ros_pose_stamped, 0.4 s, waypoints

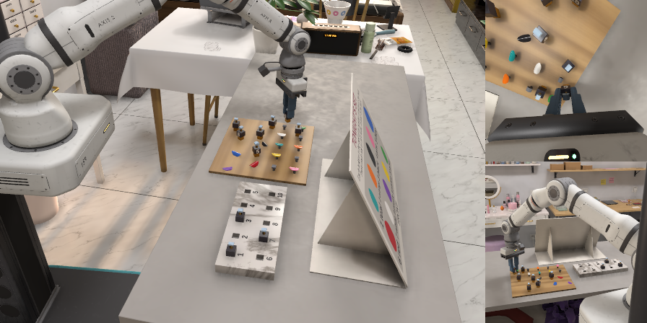R 651 345 60, 0 0 -100, -44 90 0, 18. Base. Camera 606 -848 699, -6 82 -57, 100 9 1
pose: {position: {x: 0.6506, y: 0.3445, z: 0.0604}, orientation: {x: -0.225, y: 0.974, z: 0.002, w: 0.002}}
gripper: {position: 0.0180}
base: {forward: 0.0000, left: 0.0000, turn_left: 0.000}

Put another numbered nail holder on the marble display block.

pose: {position: {x: 0.6422, y: 0.2575, z: 0.1065}, orientation: {x: 0.020, y: 1.000, z: 0.000, w: 0.000}}
gripper: {position: 0.0131}
base: {forward: -0.0001, left: 0.0000, turn_left: 0.000}
